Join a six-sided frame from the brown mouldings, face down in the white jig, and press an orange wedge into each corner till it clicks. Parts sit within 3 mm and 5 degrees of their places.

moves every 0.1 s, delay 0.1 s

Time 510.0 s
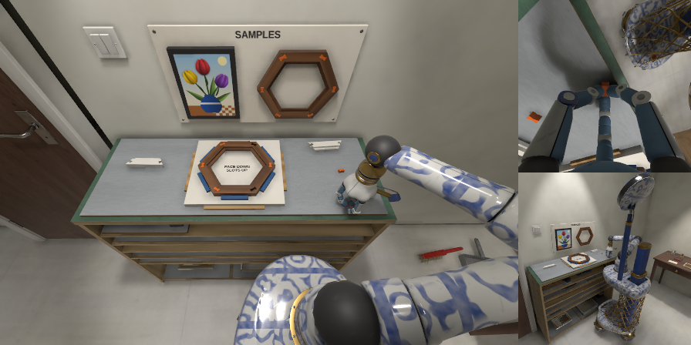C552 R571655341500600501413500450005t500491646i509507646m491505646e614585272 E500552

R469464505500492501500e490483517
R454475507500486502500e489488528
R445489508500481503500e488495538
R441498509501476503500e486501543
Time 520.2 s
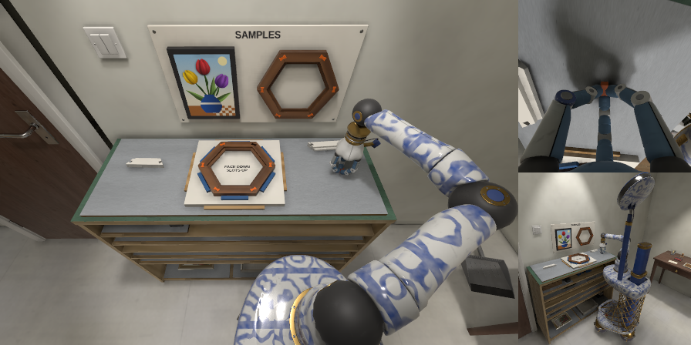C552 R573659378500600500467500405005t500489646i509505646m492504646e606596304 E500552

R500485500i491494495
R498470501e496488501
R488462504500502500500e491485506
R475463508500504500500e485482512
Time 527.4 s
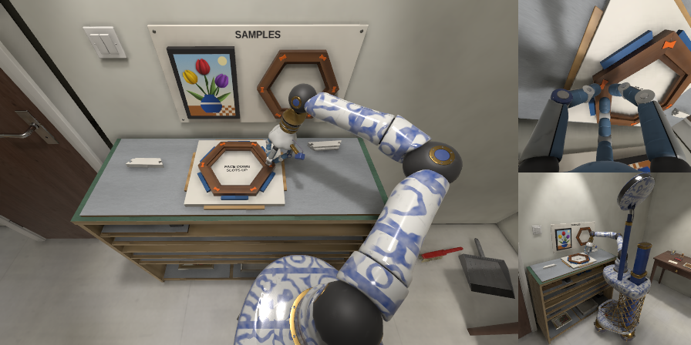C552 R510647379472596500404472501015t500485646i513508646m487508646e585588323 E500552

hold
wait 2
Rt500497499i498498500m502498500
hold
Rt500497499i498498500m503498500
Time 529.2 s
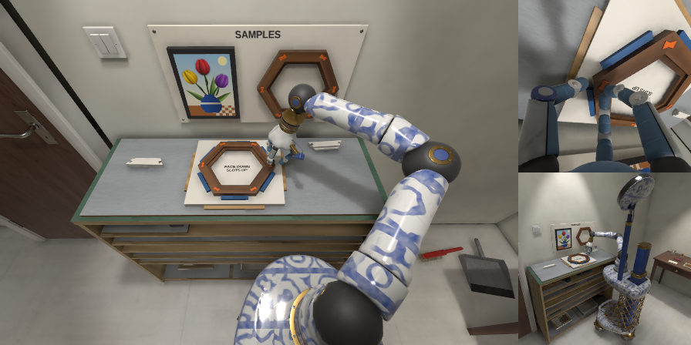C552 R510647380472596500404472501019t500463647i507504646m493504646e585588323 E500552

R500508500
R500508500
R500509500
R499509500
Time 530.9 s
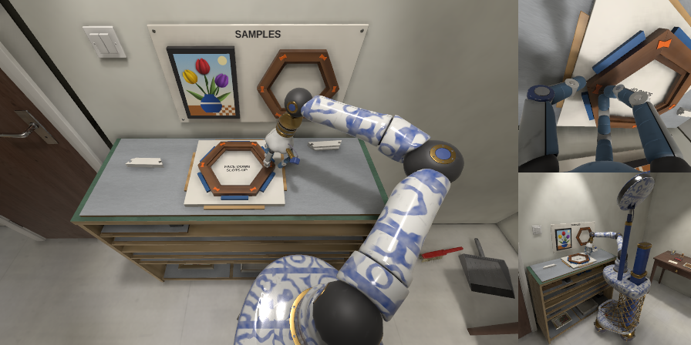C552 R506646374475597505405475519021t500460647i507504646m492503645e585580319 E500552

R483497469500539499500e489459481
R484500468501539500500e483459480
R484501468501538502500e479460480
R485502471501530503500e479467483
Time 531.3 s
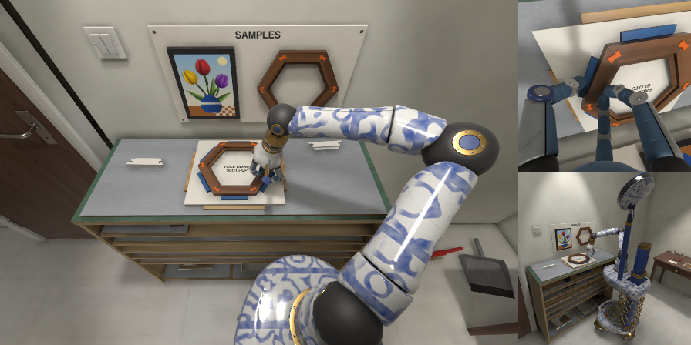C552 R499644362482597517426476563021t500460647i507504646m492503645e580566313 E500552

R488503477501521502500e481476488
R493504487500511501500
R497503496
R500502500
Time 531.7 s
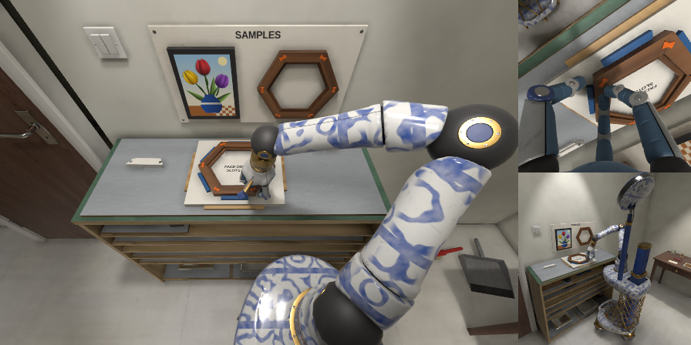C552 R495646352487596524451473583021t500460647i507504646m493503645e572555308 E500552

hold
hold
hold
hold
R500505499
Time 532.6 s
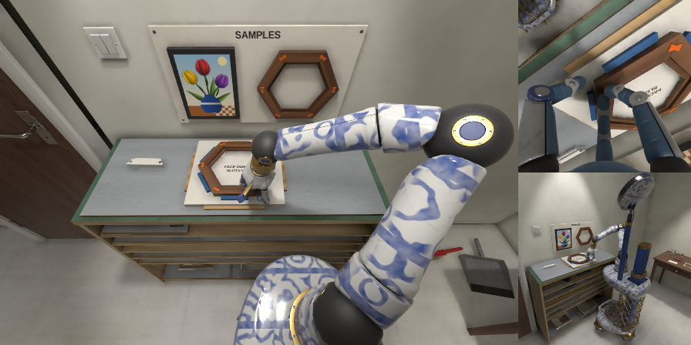C552 R494650352486596523452473584021t500460647i507504646m493503645e572556309 E500552

R500509501
R500511502
R500514502
R500514502
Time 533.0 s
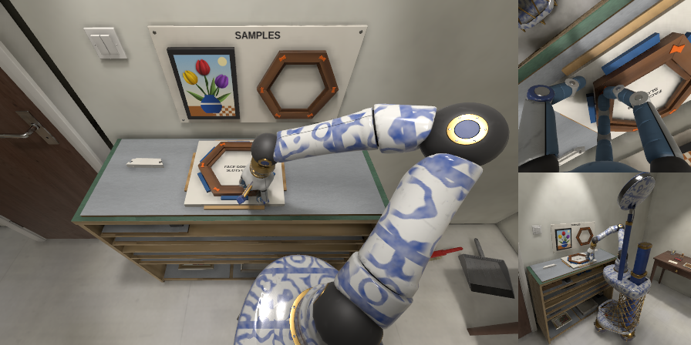C551 R494651353485596524452472583020t500460647i506503644m493502644e571556310 E500552

R501515502
R501515502
Ri500500501
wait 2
R497501501499502499500
R491488501498506499500e492496500
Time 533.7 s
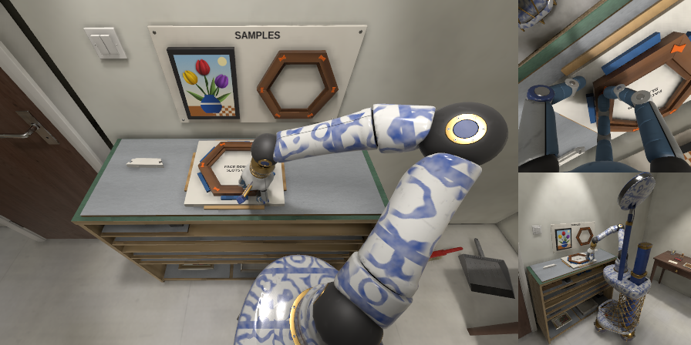C551 R494651353485596524452471583020t500460647i507503643m493502643e570556310 E500552

R476481501498518500500e473489503
R465482499497531499500e452483506
R461490499498537499500e443485508
R463496499499539499500e445492508
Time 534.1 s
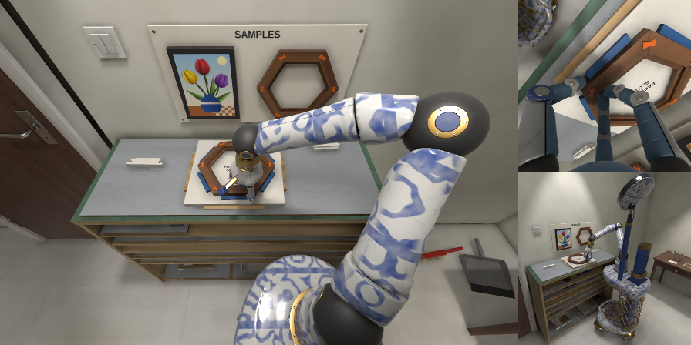C552 R485645353493597524476475594021t500460647i507503645m493503645e559552311 E500552

R465498499501539500500e447498509
R464500499502538500500e449504509
R467502499503531500500e456507509
R473503499503521500500
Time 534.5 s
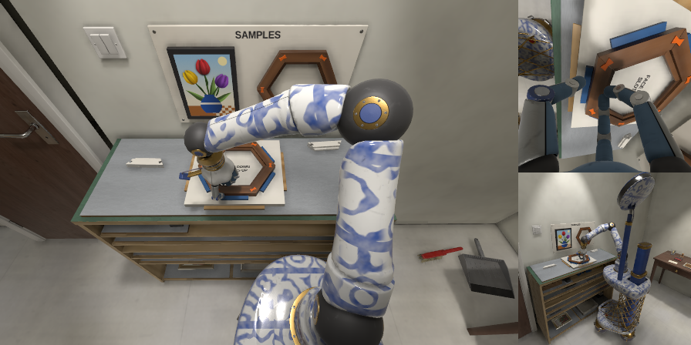C552 R470645352508597523531475592021t500460647i507503645m493503645e536551315 E500552

R485503499502510500500
R495503499501503500500
R500502500
hold
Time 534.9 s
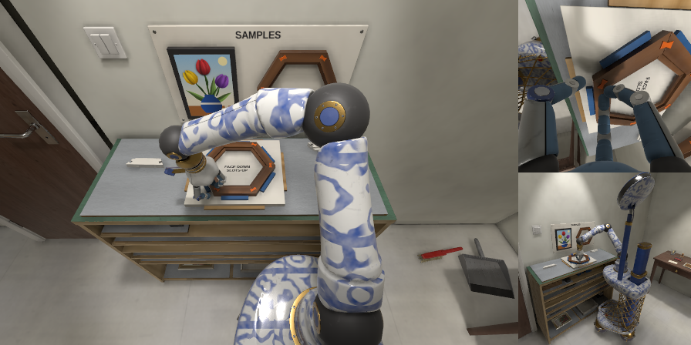C552 R463646352514596524548473583021t500460647i507503645m493503645e526553317 E500552

hold
hold
hold
R501505500
R501510500499499500500
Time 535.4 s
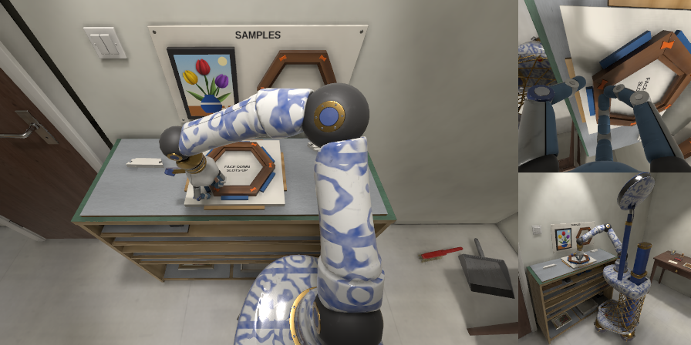C552 R463646352513596524548473583021t500460647i507503645m493503645e526553317 E500552

R500511500
R500510499
R501509500
R501509501
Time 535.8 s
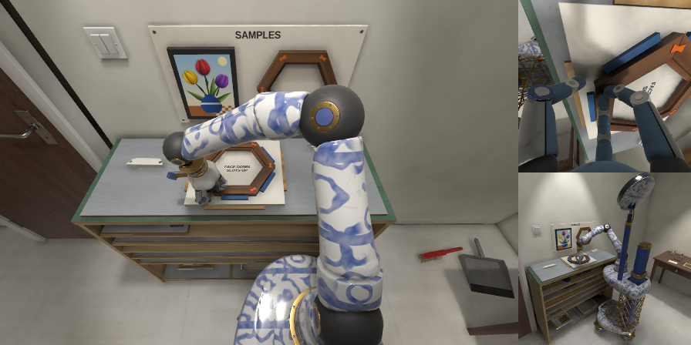C552 R463651352513596523548473584021t500460647i507503645m493503645e525555319 E500552

R501511502
R501513502
R501514502
R501515502
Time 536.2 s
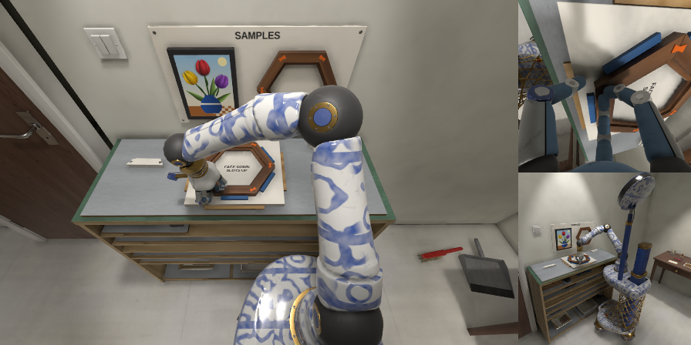C551 R462652353513596524548473584021t500460647i507503644m493503643e524555319 E500552

Ri499500501
R501515502m500500501
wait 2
R503500505e505502502
R507487511e510498499
R516481527e515498500
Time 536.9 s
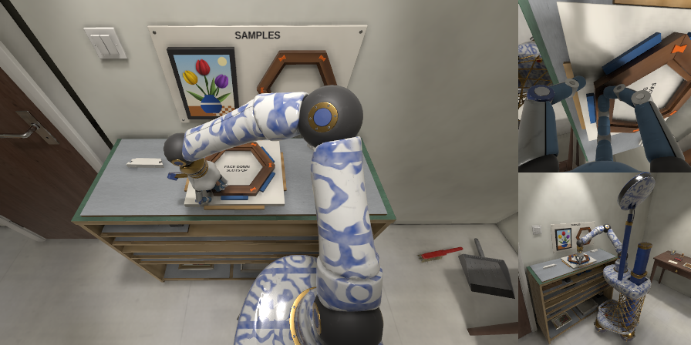C551 R463651353513596523548473584021t500460647i507503644m492502643e525555319 E500552

R524481541e518501504
R528490550e517507509
R529496553e515511512
R529499553e513515514
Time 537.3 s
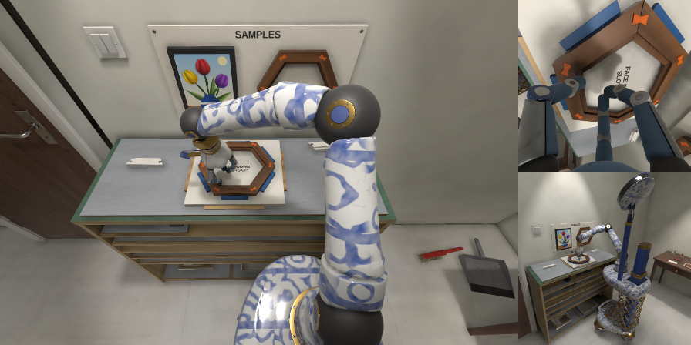C552 R474644372513597523548474584021t500460647i507503645m492503644e534558322 E500552

R529500553501501500500e511517515
R529501552e509519515
R528501550e506520515
R523503541e504518513
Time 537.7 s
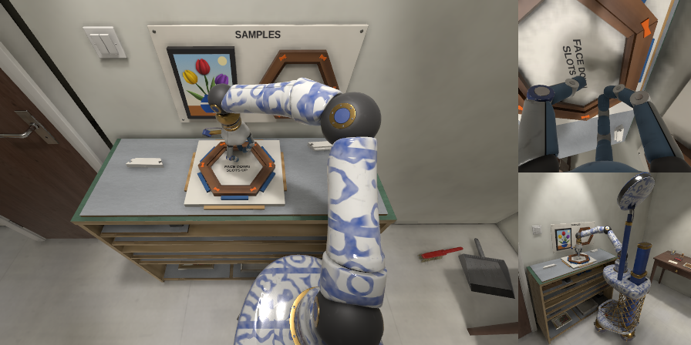C552 R485644392513597522548474584021t500460647i507503645m492503644e538564327 E500552

R516505529
R508504515
R502503505
hold
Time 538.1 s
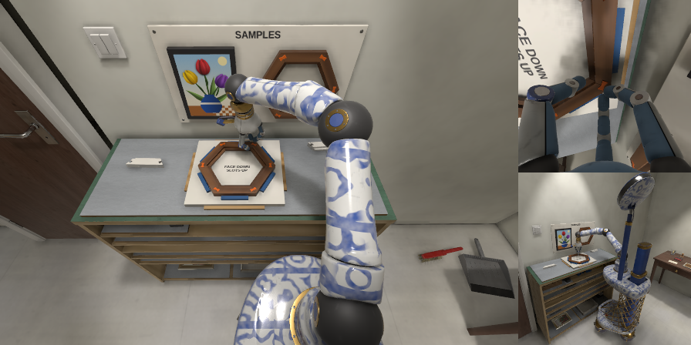C552 R493646405513597522548474583021t500460647i507503645m492503644e538570332 E500552

R500501499
hold
hold
hold
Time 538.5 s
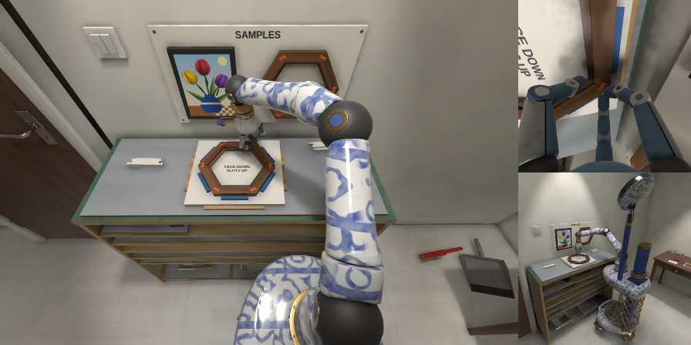C552 R493647405513596523548473583021t500460647i507503645m492503644e539570332 E500552

R501504499
R502509498501500500500
R501510499
R500509500
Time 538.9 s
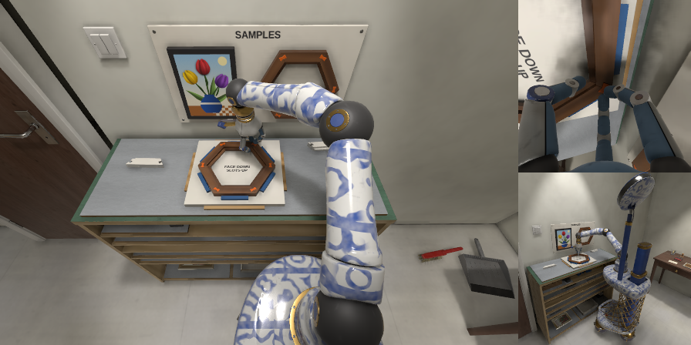C552 R493649405513596524548472583021t500460647i507503645m492503644e539570332 E500552

R500509500
R501509501
R501511501
R501514502
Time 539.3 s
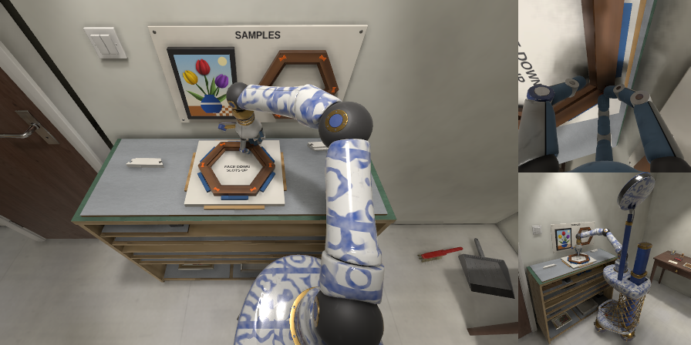C551 R493651405513596525549472583021t500460647i507503644m492503644e539571333 E500552

R501515502
R502515502
hold
hold
R500504501
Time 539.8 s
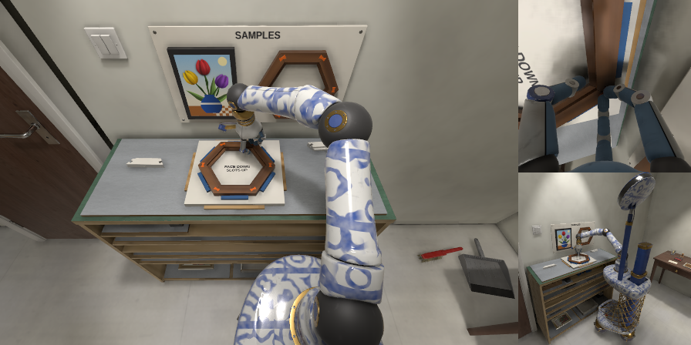C551 R493652406513596525549472583021t500460647i507503643m492502643e539571333 E500552

R498493500498498499500
R489485500498491500500e498500500
R479480500498483501500e497502502
R475486500498475500500e496504503
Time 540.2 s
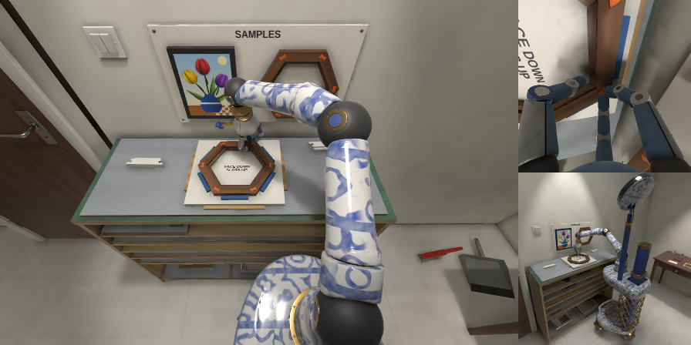C552 R490647405511596524541474588021t500460647i507503645m492503644e538571332 E500552

R472493500498469500500e497506503
R473496499499466501500e499508505
R474499500500466501500e501510505
R473501500502466501500e499511506
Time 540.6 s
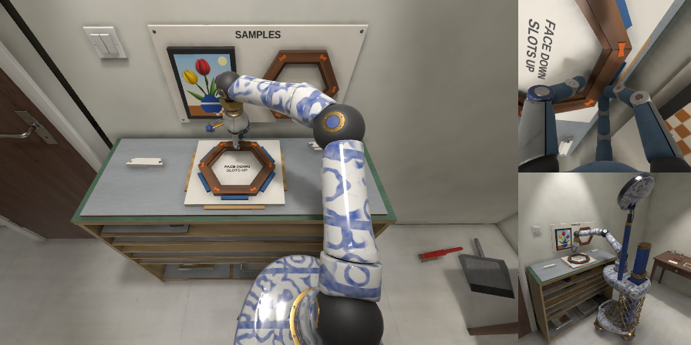C552 R478644405499597524497476597021t500460647i507503645m492503644e537573334 E500552

R471501499503467501500e497511506
R474502499502474501500
R479505500502482501500
R488505500501491501500
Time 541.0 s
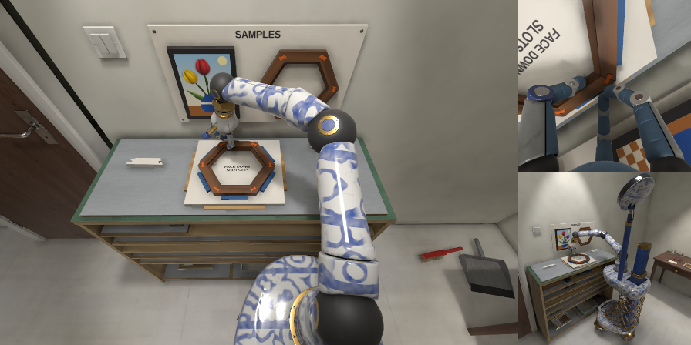C552 R466645405488596524457473586021t500460647i507503645m492503644e535578336 E500552

R496503499501497500500
R500501500
hold
hold
hold
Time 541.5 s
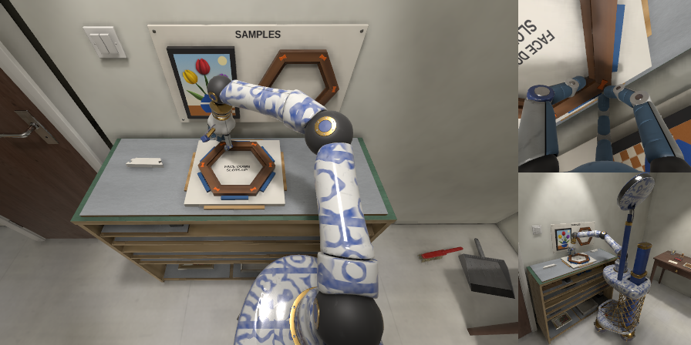C552 R464646405486596524452472583021t500460647i507503645m492503644e534579337 E500552

hold
R500506500499500500500
R501511501
R501511501499500500500
R500509500
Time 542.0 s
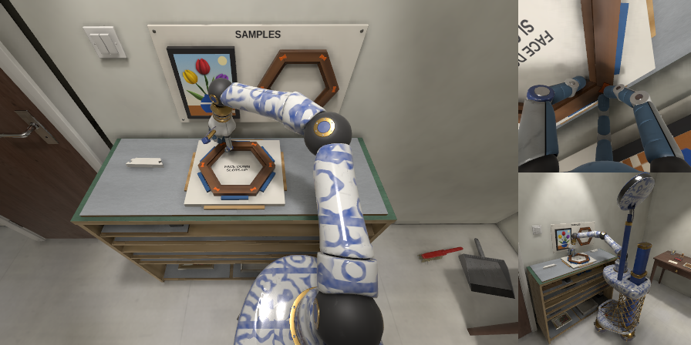C552 R464649405486596523452473584021t500460647i507503645m492503644e534581337 E500552

R499508500
R500509501
R500512501
R500513502
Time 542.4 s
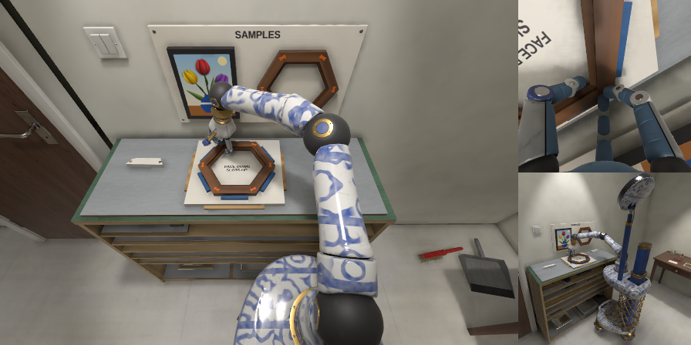C551 R464651406486596524452473584021t500460647i506503644m493502644e534582338 E500552

R499514502
R499516502
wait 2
R500506500
R500495498
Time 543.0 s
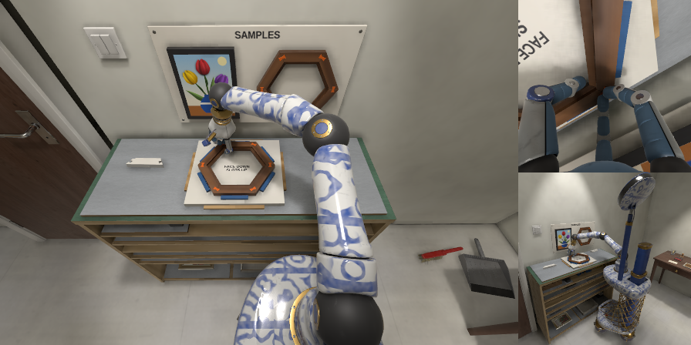C551 R463652406486596524452472583021t500460647i506502643m492502643e533582339 E500552

R498484497499498500500e501495498
R495474493499492500500e500494498
R490477483499480499500e502494498
R485485473498468498500e503498499
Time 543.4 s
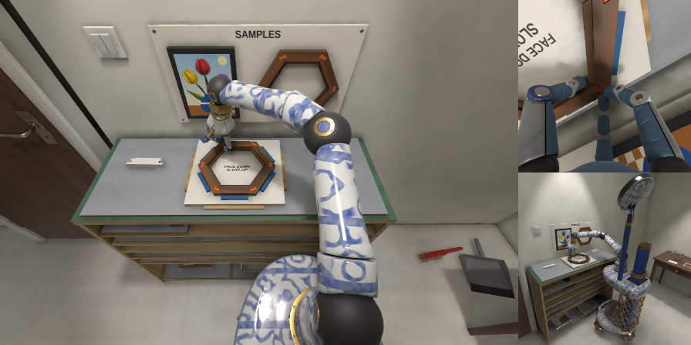C552 R463645404485596522448474581021t500460647i507503645m492503644e534580337 E500552

R484492470498462499500e504503502
R484498472499460500500e504508504
R485501472500460501500e505511505
R485504471500462502500
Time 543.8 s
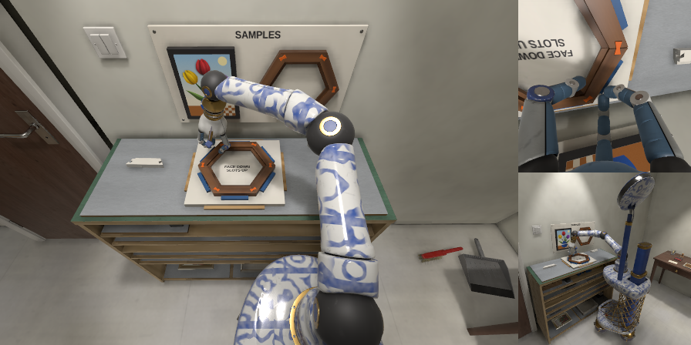C552 R456641391478597510413476544021t500460647i507503645m492503644e535581337 E500552

R487509475500471503500
R490513481500482502500
R494510490500491501500
R498505497
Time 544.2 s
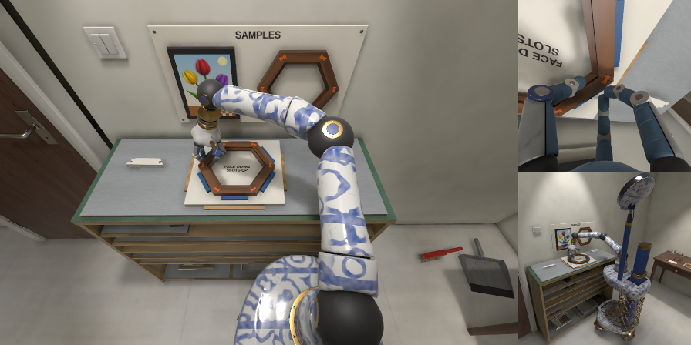C552 R450646380473596500404473501021t500460647i507503645m492503644e537586339 E500552

R500502499
R501501500
hold
hold
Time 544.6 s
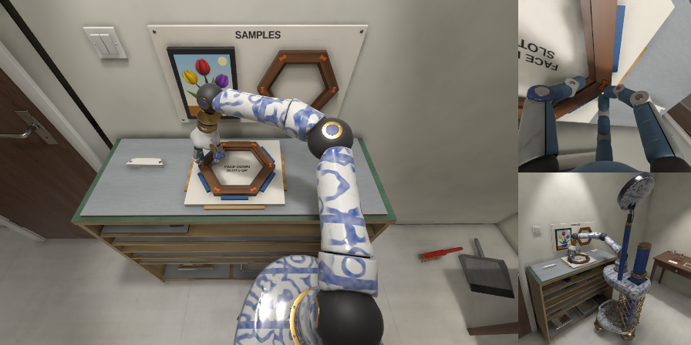C552 R449647380473596499404473500021t500460647i507503645m492503644e537586339 E500552

R500500500
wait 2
R499505500
R499510500
R499511500501500500500
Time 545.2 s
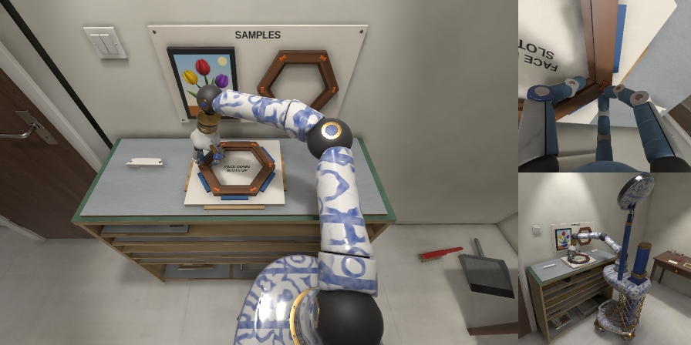C552 R449648380473596499404473500021t500460647i507503645m492503644e537586340 E500552

R500509499
R500508499
R499509500
R499511500
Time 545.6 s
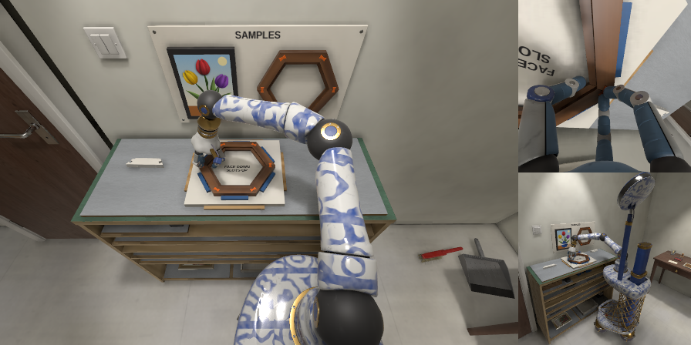C552 R449651380472596500404472500020t500460647i506503644m493503644e537587340 E500552

R499513501i502500501m499500501
R499514501i501500501m500500501
R499515500
R499515500
Ri500500501
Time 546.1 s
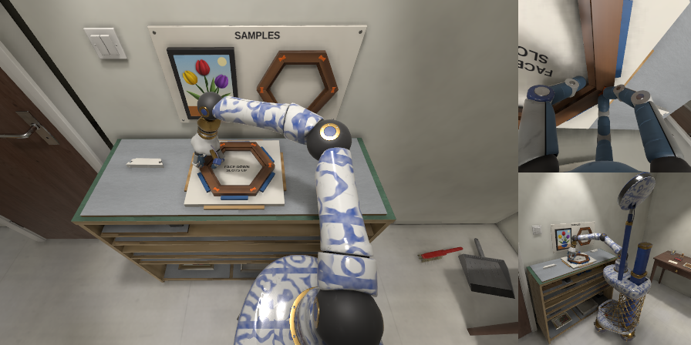C551 R448652380472596501404472500020t500460647i506503643m493503643e536588341 E500552

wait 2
R499509501i500500501m500500501
R499502500i499500500m500500501e499504501
R500494499t500499500i500501500m499500500
R501485497501503501500t500498500i502501500m498501500
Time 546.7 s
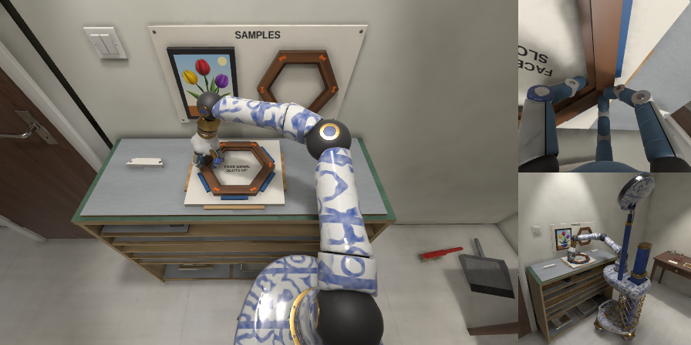C552 R448652380473596500404473500020t500460647i506503642m493502642e537588340 E500552

R503478487504509506500t500494500i509506501m491506501
R506477477508516510500t500495500i516510503m484511503
R509478469510521512500t500498500i519511503m482512503e541460475
R510481464511523514500t500502500i515509503m487509503
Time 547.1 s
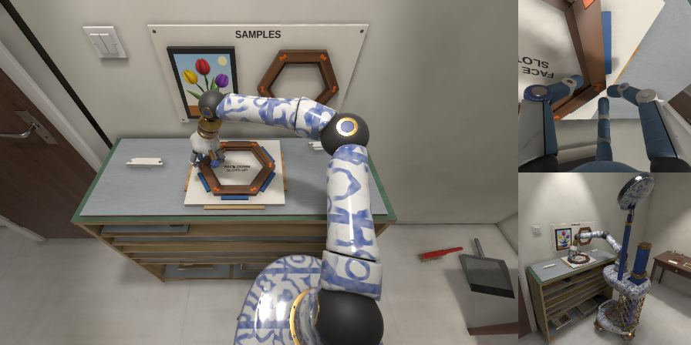C552 R449644375466593511407465511036t500456647i514508644m485507644e545579336 E500552

R509485465511523515500t500504500m492505501
R509489466509522514500t500505500e505448454
R507493471507518511500t500505500i502501500e496460461
R505495479505514508500t500504500m499501500
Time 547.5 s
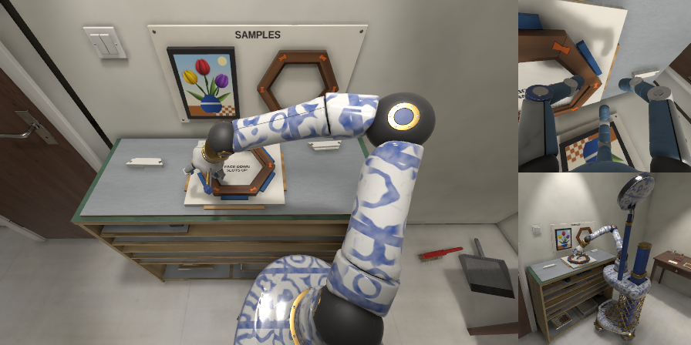C552 R453636361456581540424443532055t500459647i528516647m471516646e554557318 E500552

R502497488503508505500t500504500
R501499494501504503500t500504500
hold
R500500500500501500500
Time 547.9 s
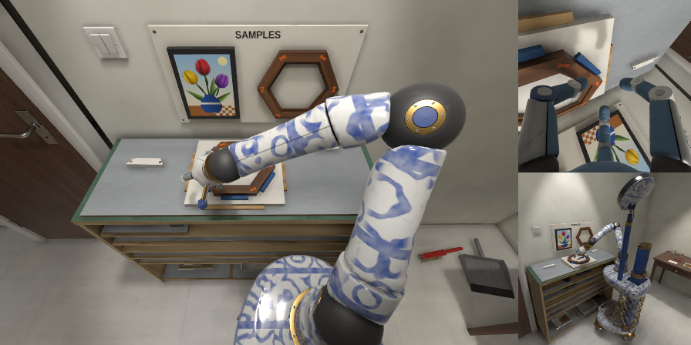C552 R454634355456574550434435538053t500464647i529517646m471517646e552549310 E500552

R500500500
hold
hold
hold
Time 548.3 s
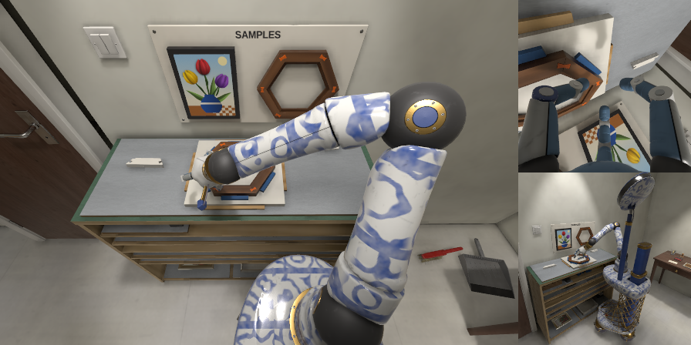C552 R454634355456574551435435539052t500466647i529517646m471517646e552549310 E500552

hold
hold
hold
hold
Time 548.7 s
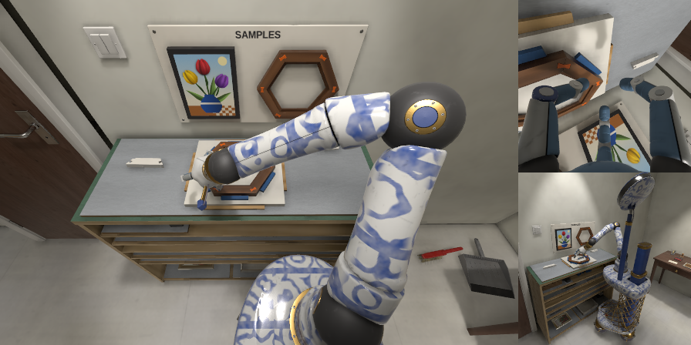C552 R454634355456574551435435539052t500466647i529517646m471517646e552549310 E500552

hold
hold
hold
hold
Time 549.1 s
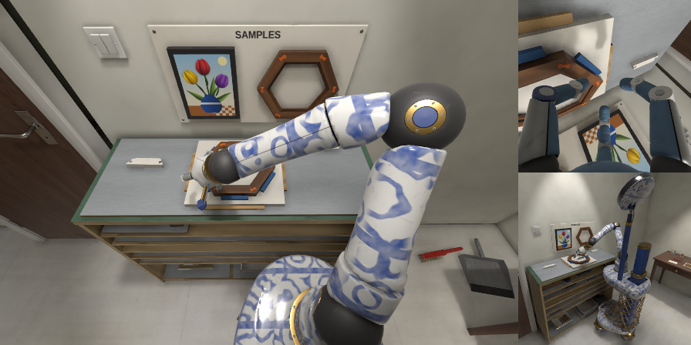C552 R454634355456574551435435539052t500466647i529517646m471517646e552549310 E500552

done
